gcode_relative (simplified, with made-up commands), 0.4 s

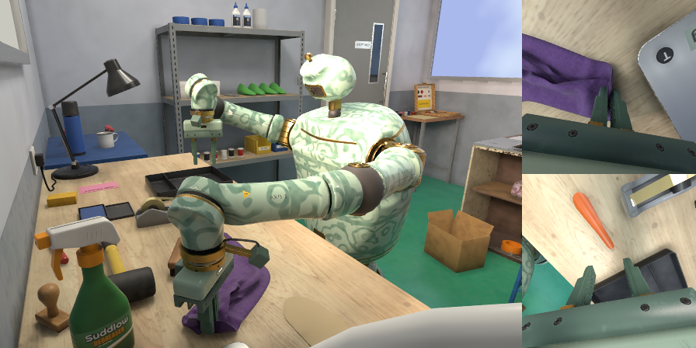R 483 -172 1048, 0 0 -100, 95 -32 0, 44. L 675 351 920, -4 -4 -100, 74 67 -5, 6. Base. Camera 827 795 1319, -47 -83 -30, -87 49 0

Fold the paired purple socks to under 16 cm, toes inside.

T2 G91 G1 X-42.6 Y-45.6 Z46.7 A3.0 B-3.0 C9.2 S6.6
